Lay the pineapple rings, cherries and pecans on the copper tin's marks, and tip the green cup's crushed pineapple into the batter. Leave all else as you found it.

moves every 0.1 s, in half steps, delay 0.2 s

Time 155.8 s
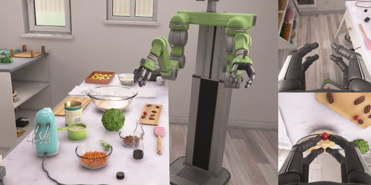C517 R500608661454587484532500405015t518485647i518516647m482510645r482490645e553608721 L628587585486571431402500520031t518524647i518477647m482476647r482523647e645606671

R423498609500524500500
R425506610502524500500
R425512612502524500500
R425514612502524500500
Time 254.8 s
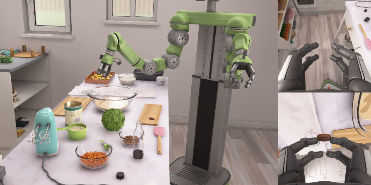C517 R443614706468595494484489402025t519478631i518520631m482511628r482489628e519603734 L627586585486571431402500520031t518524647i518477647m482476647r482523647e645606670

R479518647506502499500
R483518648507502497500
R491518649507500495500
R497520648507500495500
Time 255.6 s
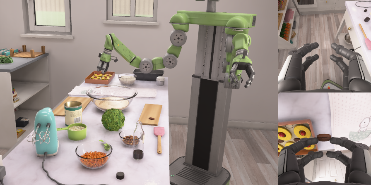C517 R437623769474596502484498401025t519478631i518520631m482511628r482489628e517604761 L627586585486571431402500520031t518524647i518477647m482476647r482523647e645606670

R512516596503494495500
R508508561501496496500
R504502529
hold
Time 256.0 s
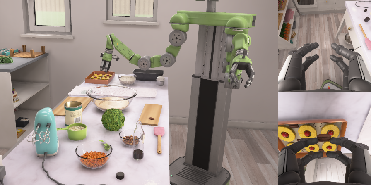C517 R439628793479598502488500401025t519478631i518520631m482511628r482489628e516603770 L627586586486571431402500520031t518524647i518477647m482476647r482523647e645606670

R504498499502500500500
hold
hold
hold
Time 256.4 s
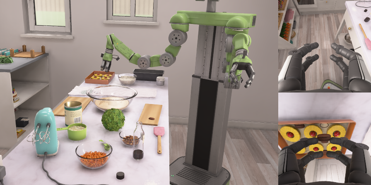C517 R439628795480598502489500401025t519478631i518520631m482511628r482489628e516602771 L627587585486571431402500520031t518524647i518477647m482476647r482523647e645606670

hold
R502498498
R505498497
hold
hold
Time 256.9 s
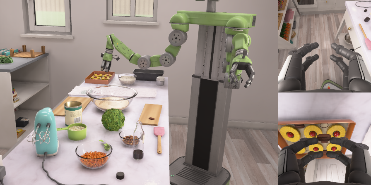C517 R439628795480598502489500401025t519478631i518520631m482511628r482489628e516603771 L627586585486571431402501520031t518524647i518477647m482476647r482523647e645606670

hold
R502506500
R502514500
R504528501
R504536501500500502500
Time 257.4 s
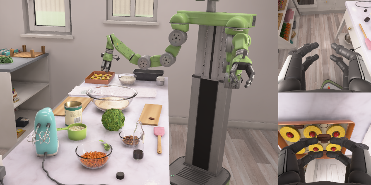C517 R439629794480598502489500401025t519478631i518520631m482511628r482489628e516604770 L627586585486571431402500520031t518524647i518477647m482476647r482523647e645606670

R504544501
R504542501
R504536501
R504526501
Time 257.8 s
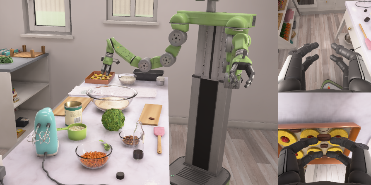C517 R439638794479598502489500401025t519478631i518520631m482511628r482489628e518609770 L627586585486571431402501520031t518524647i518477647m482476647r482523647e645606670

R502516500
R504508501
hold
R504498501
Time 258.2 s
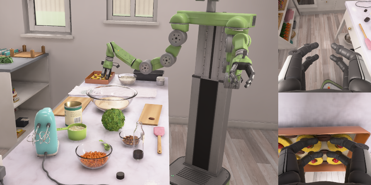C517 R439643794479598502489500401025t519478631i518520631m482511628r482489628e520611769 L627586585486571431402501520031t518524647i518477647m482476647r482523647e645606670

hold
hold
R502500500t500502499i500495498
Rt500499500i500499500
Ri500501500m500501500r500499500
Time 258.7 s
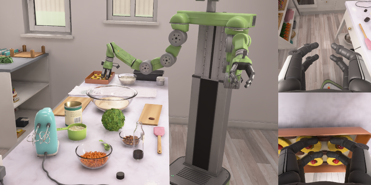C517 R439643795479598502489500401025t519478631i518520631m482511628r482489628e520611769 L627586585486571431402501520031t518524647i518477647m482476647r482523647e645606670

Rt500498500i500502500m500502500r500498500
Rt500497500i500505500m500507501r500493501
Rt500492501i500509500m500514502r500486502
R504490499t500495500m500514502r500486502
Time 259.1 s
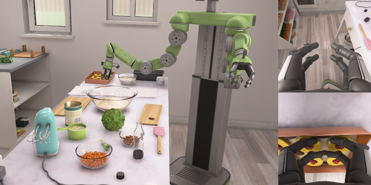C517 R439644795479598502489500401029t519476631i518521631m482514628r482486628e520611769 L627586585486571431402501520031t518524647i518477647m482476647r482523647e645606670

R504478499i500504500m500510502
R505458493r500495501
R512444480500498502500t500501499i500500499
R523440454501494506500
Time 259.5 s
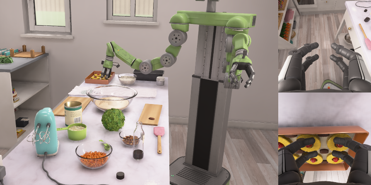C517 R439639794479598502489500401041t519471631i518528631m482527630r482473630e519610769 L627586585486571431402501520031t518524647i518477647m482476647r482523647e645606670

R535446425502488509500
R546460399502484511500
R554472382502480511500
R557478375502478511500
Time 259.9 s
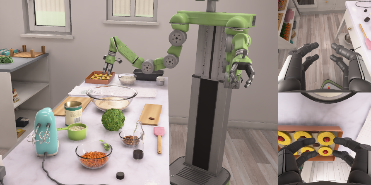C517 R445629779473596502496501400040t519472630i518528630m482527631r482473630e525610763 L627586585486571431402501520031t518524647i518477647m482476647r482523647e645607670

R557478375502476513500
R557480375500474512500
R557480375498472510500
R557480375496470509500
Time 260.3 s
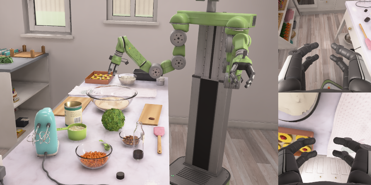C517 R456624753464593499513503401040t519472630i518528630m482527631r482473630e538615752 L627587585486571431402501520031t518524647i518477647m482476647r482523647e645606670

R557480375496470509500
R557480377496468507500
R555480376495466507500
R555480374495466505500
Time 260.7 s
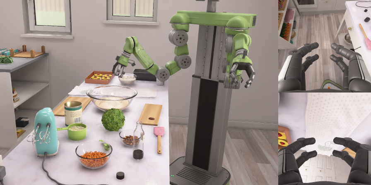C517 R468620726458590489533504406040t519472630i518528630m482527631r482473630e547617746 L628587585486571431402501520031t518524647i518477647m482476647r482523647e645606670

R555480374495466505500
R555478374495466503500
R555478376495466503500
R555478376496468501500
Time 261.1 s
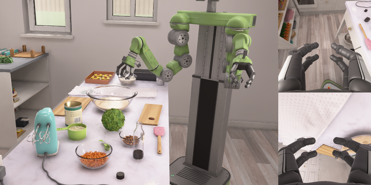C517 R479615700459588477554504416040t519472630i518528630m482527631r482473630e549617740 L628587585486571431402500520031t518524647i518477647m482476647r482523647e645606670

R555480374496468499500
R555482374496470499500
R555486374496470499500
R554494374498472500500
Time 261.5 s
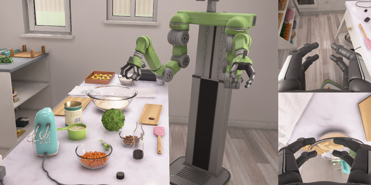C517 R490611673465588467571503430040t519472630i518528630m482527631r482473630e548614730 L628587585486571431402500520031t518524647i518477647m482476647r482523647e645606670

R554500372498474498500
R556504372498476498500
R555506374501478496500
R555510374501480496500
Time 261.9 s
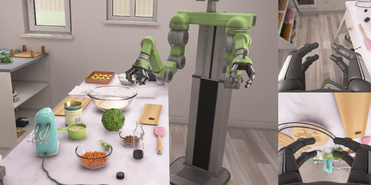C517 R501611646472588462583502444040t519472630i518528630m482527631r482473630e547612715 L628587585486571431402500520031t518524647i518477647m482476647r482523647e645606670

R553516376500482498500
R552532382500484498500
R548548389500486498500
R544560401500488498500
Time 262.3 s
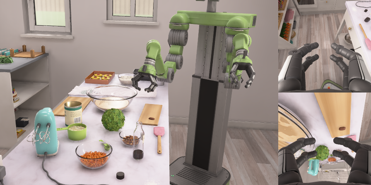C517 R511615620479590461589501455040t519472630i518528630m482527631r482473630e548608700 L628587585486571431402500520031t518524647i518477647m482476647r482523647e645607670

R537562416500490498500
R528552440500492498500
R518534463
R507516483
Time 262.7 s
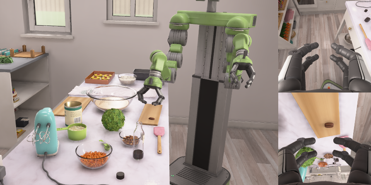C517 R519628602483591462592501462040t519472630i518528630m482527631r482473630e551606691 L628587585486571431402500520031t518524647i518477647m482476647r482523647e645607670

hold
hold
hold
hold
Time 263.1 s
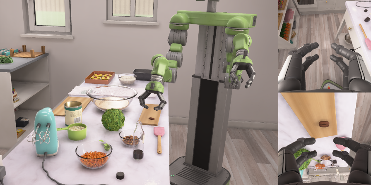C517 R520630599484591461593501462040t519472630i518528630m482527631r482473630e551605691 L628587585486571431402500520031t518524647i518477647m482476647r482523647e645606670

hold
hold
R499498504
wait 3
R499510504500502500500
R499524504500504500500
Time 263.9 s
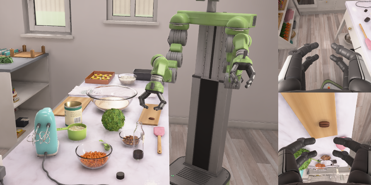C517 R520630599484591461593500463040t519472630i518528630m482527631r482473630e551606691 L628587585486571431402500520031t518524647i518477647m482476647r482523647e645606670

R499540504500504498500
R499548504498504498500
R499548504
R499542504
